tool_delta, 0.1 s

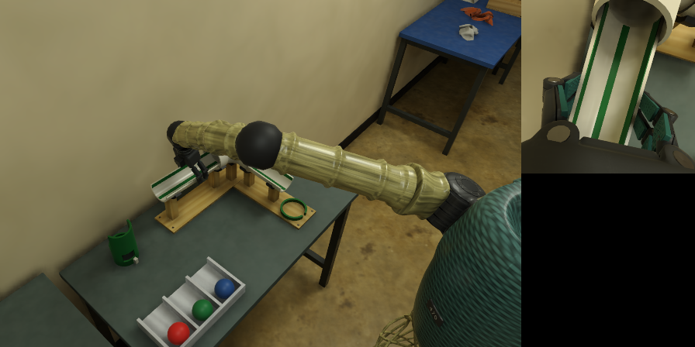R -204 1091 1145, 10 97 24, 77 8 -63, 88. Base. Camera 1262, 3 69 72, 100 -5 0

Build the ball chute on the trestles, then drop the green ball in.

R500499500500500500524 B500500500
